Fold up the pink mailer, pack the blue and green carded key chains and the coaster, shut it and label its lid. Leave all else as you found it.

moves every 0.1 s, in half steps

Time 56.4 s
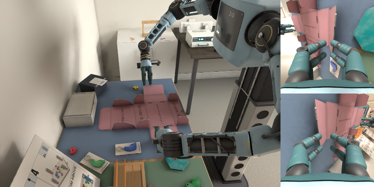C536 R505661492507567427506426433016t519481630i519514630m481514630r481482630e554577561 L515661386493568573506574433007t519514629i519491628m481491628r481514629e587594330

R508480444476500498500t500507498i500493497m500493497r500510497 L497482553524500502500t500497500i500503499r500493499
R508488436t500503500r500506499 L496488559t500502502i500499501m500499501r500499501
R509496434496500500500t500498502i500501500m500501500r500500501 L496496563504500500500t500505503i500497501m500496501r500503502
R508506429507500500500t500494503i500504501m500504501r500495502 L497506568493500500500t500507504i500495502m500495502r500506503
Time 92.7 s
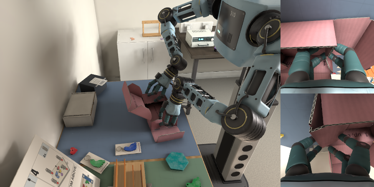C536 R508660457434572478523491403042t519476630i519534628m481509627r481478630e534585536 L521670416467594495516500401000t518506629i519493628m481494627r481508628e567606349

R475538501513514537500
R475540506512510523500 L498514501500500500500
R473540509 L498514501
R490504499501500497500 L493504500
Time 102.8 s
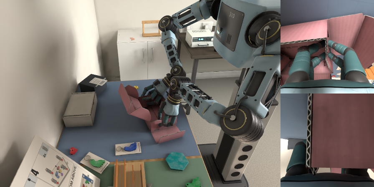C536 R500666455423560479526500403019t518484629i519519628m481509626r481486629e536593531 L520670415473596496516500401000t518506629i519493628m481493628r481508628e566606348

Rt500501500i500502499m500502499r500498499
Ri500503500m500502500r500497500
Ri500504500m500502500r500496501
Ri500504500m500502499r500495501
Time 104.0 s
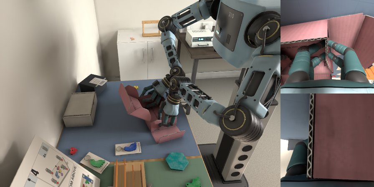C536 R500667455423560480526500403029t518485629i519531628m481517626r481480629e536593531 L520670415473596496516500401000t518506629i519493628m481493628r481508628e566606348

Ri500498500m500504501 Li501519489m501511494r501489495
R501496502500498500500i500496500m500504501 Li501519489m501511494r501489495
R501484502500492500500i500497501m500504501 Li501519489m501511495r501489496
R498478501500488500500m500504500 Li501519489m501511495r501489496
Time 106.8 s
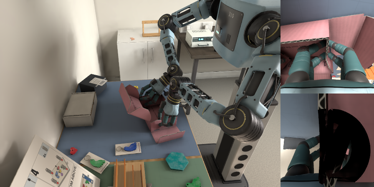C536 R497665455424560476530500405017t518491629i519525630m481512628r481491629e536591532 L520670415473596496516500401000t518506629i519493628m481493628r481508628e566605348

R504512495 Li501519489m501511494r501489495
R504514495 Li501519489m501511494r501489495
R504516495 Li501519489m501511494r501489495
R504516495 Li501519489m501511494r501489495
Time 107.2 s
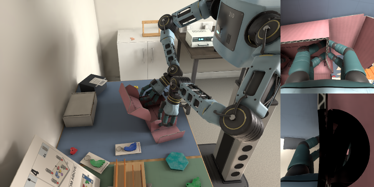C536 R497665455423560476530500405016t518491629i519524630m481512628r481491629e536591532 L521670415473596496516500401000t518506629i519493628m481493628r481508628e566605348

R504516495 Li501519489m501511494r501489495
Li501519489m501511494r501489495
Li501519489m501511495r501489495
Li501519489m501511495r501489495
Li501519489m501511495r501489495
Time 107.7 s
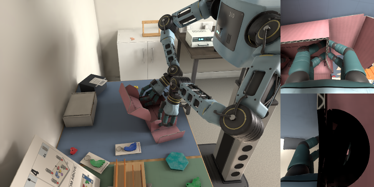C536 R497665455423559476530500405016t518491629i519523630m481512628r481491629e536592532 L521670415473596496516500401000t518506629i519493628m481493628r481508628e566605348

Li501519489m501511494r501489495
R506518494501500497500 Li501519489m501511494r501489495
R510522494501502497500 Li501519489m501511494r501489495
R510526494 Li501519489m501511494r501489495
R510530494 Li501519489m501511494r501489495
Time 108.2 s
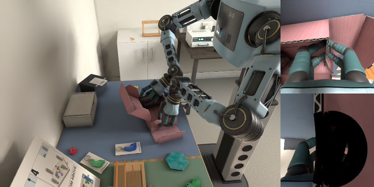C536 R497666455423559476529500404015t518490629i519522629m481512628r481490629e536592532 L520670415473596496516500401000t518506629i519493628m481493628r481508628e566605348

R509528492 Li501519489m501511495r501489495
R509528492 Li501519489m501511495r501489495
Li501519489m501511494r501489495
Li501519489m501511494r501489495
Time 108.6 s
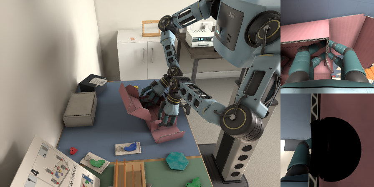C536 R498667455424561477529500404013t518489629i519519629m481512628r481490629e536593531 L520670415473596496516500401000t518506629i519493628m481493628r481508628e566605348

Li501519489m501511494r501489495
R507522493 Li501519489m501511494r501489495
Li501519489m501511494r501489495
Li501519489m501511495r501489495
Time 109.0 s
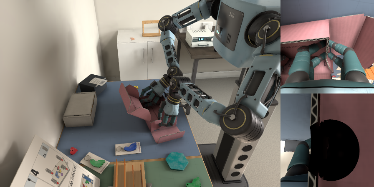C536 R498667455425562478529500404012t518489629i519518628m481512628r481490629e536592531 L521670415473596496516500401000t518506629i519493628m481493628r481508628e566605348

Li501519489m501511495r501489495
Li501519489m501511494r501489495
R506520494t501512495i500490497m500488495r500519491 Li501519489m501511494r501489495
R507516496t501513494i500488495m500487494r500520489 Li501519489m501511494r501489495
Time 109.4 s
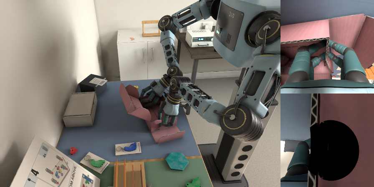C536 R498668455425562478529500404011t518489629i519517628m481512628r481490629e536592531 L521670415473596496516500401000t518506629i519493628m481493628r481508628e566605348

R505514497m500487494r500521489e503508493 L502504499i501519489m501511494r501489495
R506512499i500490496e501506495 Li501519489m501511494r501489495
R506512499 Li501519489m501511494r501489495
Li501519489m501511494r501489495
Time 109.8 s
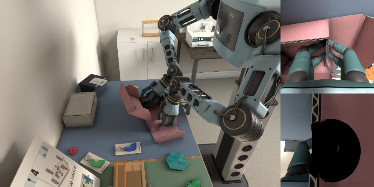C536 R498668455425562478529501404009t518490629i519516628m481511628r481490629e535592531 L521670415473596496516500401000t518506629i519493628m481493628r481508628e566605348

Li501519489m501511494r501490495
R506514499 Li501519489m501511494r501490495
R505516497 Li501519490m501511495r501490496
R505518497 Li501519490m501510495r501489496
R507520496 Li501519489m501510495r501489496
R507522496 Li501519489m501511495r501489495
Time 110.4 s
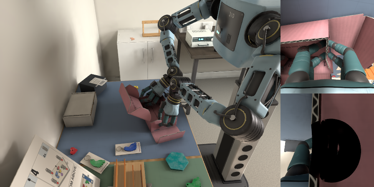C536 R498668455425562478529501404009t518490629i519516628m481511628r481490629e535592531 L521670415473596496516500401000t518506629i519492628m481493628r481508628e566605348

R507524496 Li501519489m501511495r501489495
Li501519489m501511495r501489495
Li501519489m501511494r501490495
hold
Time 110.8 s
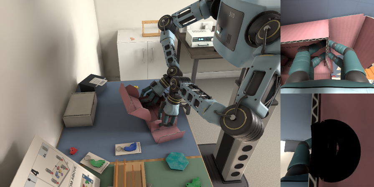C536 R498668455425563478529501404009t518490629i519515628m481511627r481490629e535592530 L521670415473596496516500401000t518506629i519492628m481493628r481508628e566605348

hold
Rt501511496i500495501m500491496r500512495
Ri500492497
hold
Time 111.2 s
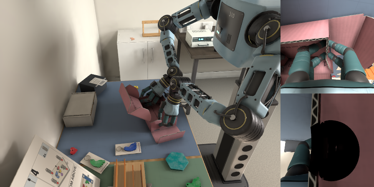C536 R498668455425563478529501404008t518490629i519514629m481511627r481490629e535592530 L521670415473596496516500401000t518506629i519492628m481494628r481509628e566605348

Ri500492497
hold
Rr500508496 Li501519489m501510495r501489496
Li501519489m501510495r501489496
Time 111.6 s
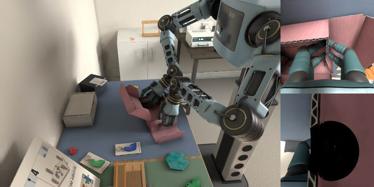C536 R498668455425563478528501404007t518490629i519513628m481511627r481490629e535592530 L521670415473596496516500401000t518506629i519492628m481494628r481508628e566605348

hold
Li501520489m501510495r501489495
hold
hold
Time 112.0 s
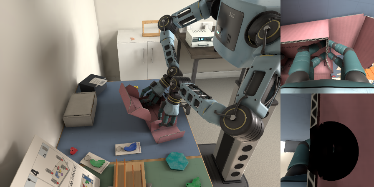C536 R498668455426563478529501404006t518490630i519512628m481510627r481489629e535592530 L521670415473596496516500401000t518506629i519492628m481493628r481508628e566605348

hold
hold
hold
hold
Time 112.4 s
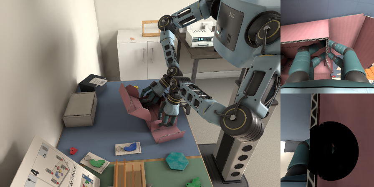C536 R498668455426563479529501404005t518490630i519512628m481510627r481489629e535592530 L521670415473596496516500401000t518506629i519492628m481493628r481508628e566605348

R505522497
R505526497
Ri500494497
R505528497
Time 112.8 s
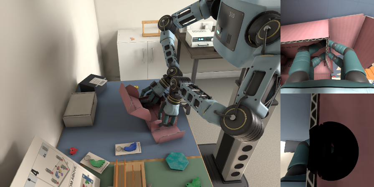C536 R498668455426563479528501404005t518490630i519511628m481510627r481489629e535592530 L521670415473596496516500401000t518506629i519492628m481493628r481508628e566605348

Ri500494497
Ri500493497
hold
hold
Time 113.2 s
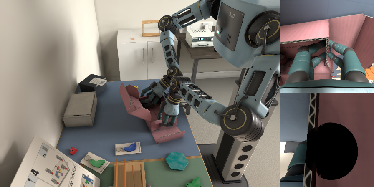C536 R498669455426564479528501404004t518490630i519510628m481510627r481489629e535592530 L521670415473596496516500401000t518506629i519492628m481493628r481508628e566605348

L500500500500500500500
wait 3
Lt500492497i501512494m501507497r501494498
Lt500499499i500502499m500501499r500499499
Lt500502500i500498500m500498500r500502500
L497502499t500504500i500496500m500496500r500504500
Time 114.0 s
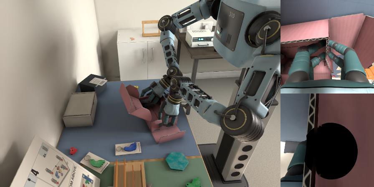C536 R498669454426564479528501404004t518490630i519510628m481510627r481489629e535592530 L521670415473596496516500401001t518508630i519490629m481491629r481510629e566605348

Lt500508500i500494500m500494500r500506500
Lt501509501i500492502m500492502r500509502
Li500495502m500494502
Li500497502m500496502
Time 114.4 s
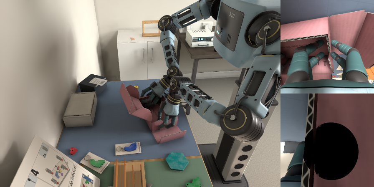C536 R498669454426564478529501404004t518490630i519510628m481510627r481489629e535592530 L521670415473596496516500401017t519517631i519484630m481484630r481518630e566605348

Lr500503501
Li500499501
L500500500i500499500m500499500
L500498500t500501500
